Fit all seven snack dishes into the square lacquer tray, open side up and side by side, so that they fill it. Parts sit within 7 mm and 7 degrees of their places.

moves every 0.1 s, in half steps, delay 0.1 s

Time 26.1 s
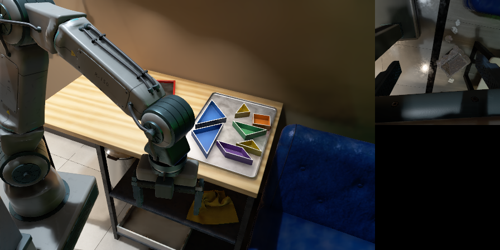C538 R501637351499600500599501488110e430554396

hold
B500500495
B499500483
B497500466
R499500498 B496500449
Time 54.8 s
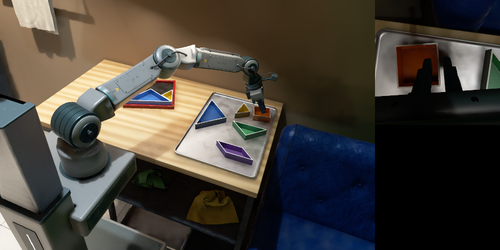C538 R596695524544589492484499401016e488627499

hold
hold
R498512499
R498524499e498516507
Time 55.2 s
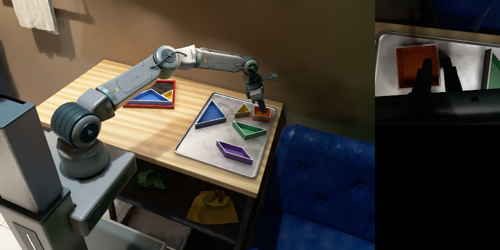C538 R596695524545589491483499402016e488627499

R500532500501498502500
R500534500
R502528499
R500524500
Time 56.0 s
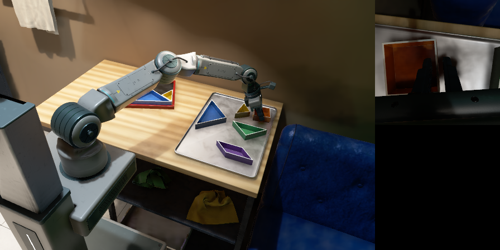C538 R596705523544589492483499401016e489633499

R500500500500500500484
hold
hold
hold
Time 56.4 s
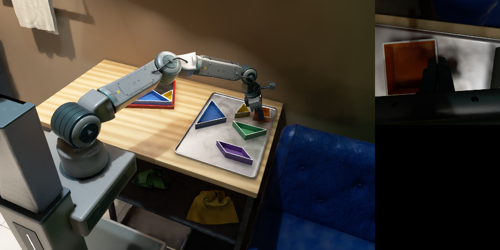C538 R596705523544589492483499401003e489633499

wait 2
R498494499
R498484499
R500460500
R500440500
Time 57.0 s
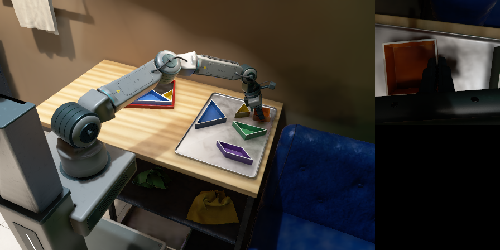C538 R595704523544589492483499401003e488632499

R496432501502498499500
R491436505502494499500
R475454516500484500500
R457474525500470500500
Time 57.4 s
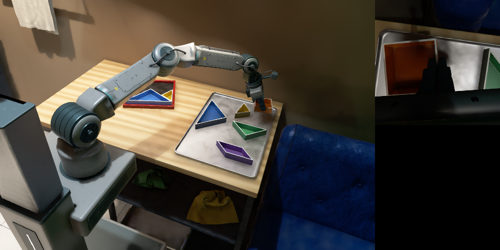C538 R595691524545589493485500401002e487624499

R434490538500456500500e437436520
R420496546500446500500e436426510
R411498551500440500500e446418495
R408498550500438500500
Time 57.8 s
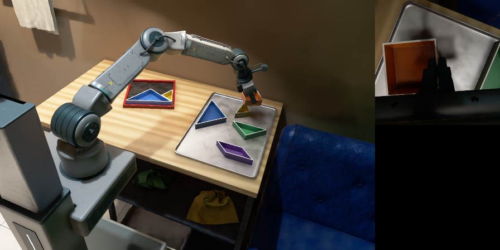C538 R582688531545589507515500401002e475610502

R406498550500438500500
R404498551500438500500
R406498550500438500500
R406498548500438500500
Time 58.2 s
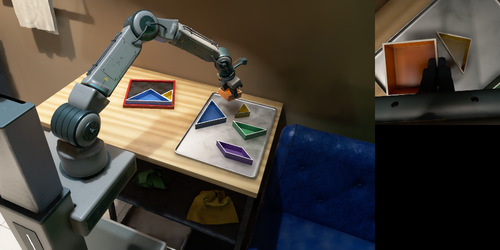C538 R562688542537589526557499418002e468594497

R406500548501438502500
R404498549501436502500e502472470
R405498546500436500500e500480479
R403500547500438500500
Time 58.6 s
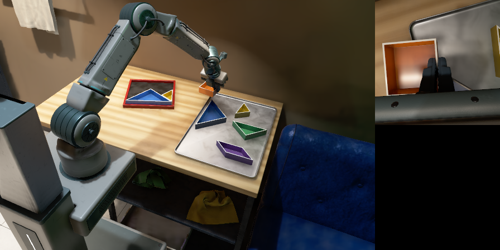C538 R541688553521589539588500452002e468585489

R403500545501438502500
R402500543501438502500
R402498543500438500500
R402498543500438500500
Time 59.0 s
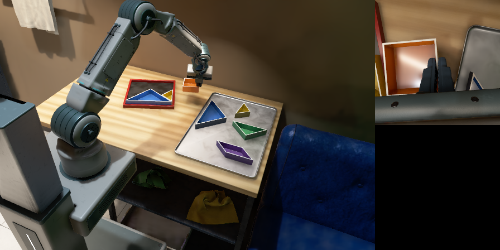C538 R521688562501589545600501497002e468583487

R402502543500438500500
R406506542500438500500e492518523
R407514539498440501500
R414522535498444501500
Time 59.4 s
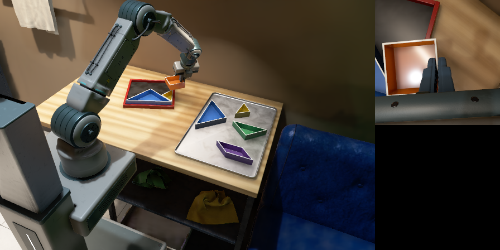C538 R500689571481589540591500542002e467585490

R431526528501456502500
R452524520501468502500
R472516510500482500500
R488510503
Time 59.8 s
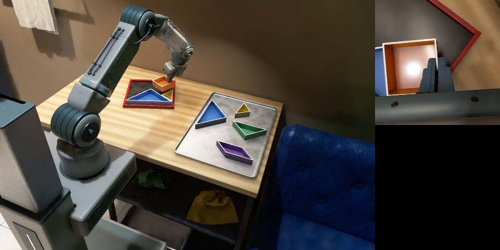C538 R485694578468589531572501570002e467592496

R496502501
R500500500501500502500
hold
hold
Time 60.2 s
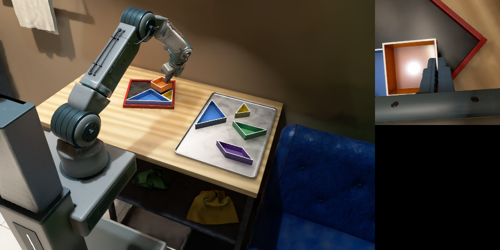C538 R483695578467589530569501572002e467593496

hold
hold
R500502500498500501500
R500506500
R500510500
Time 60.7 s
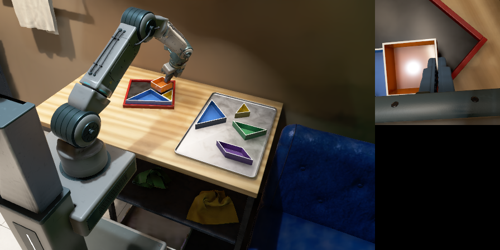C538 R483695578467589530569501572002e467593497

R499512498
R499514498
R500516500
R500520500
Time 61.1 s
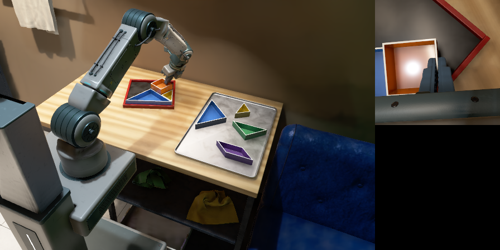C538 R483698578467590530569502572002e468595497

R500522500
R500522500
R500520500
R502516499
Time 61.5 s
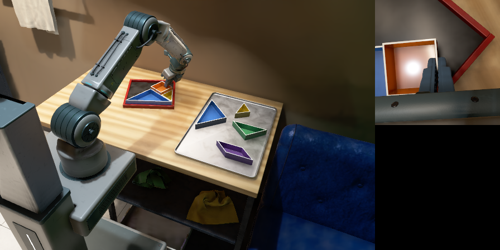C538 R483703578467589530569502572002e469597498

R502510499
R500504500
hold
hold
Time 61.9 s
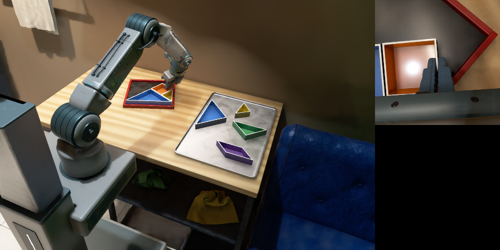C538 R483705578467589530569502572002e469599499

hold
R500500500500500500513
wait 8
R500502500
hold
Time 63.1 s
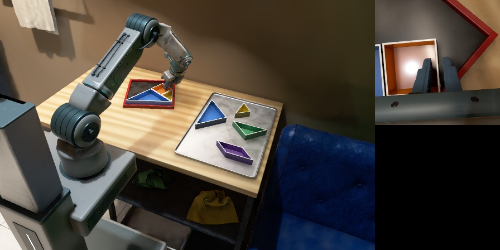C538 R483705578467589530569502572015e469599499

R500500500
hold
R500498500
R500494500
R500486500
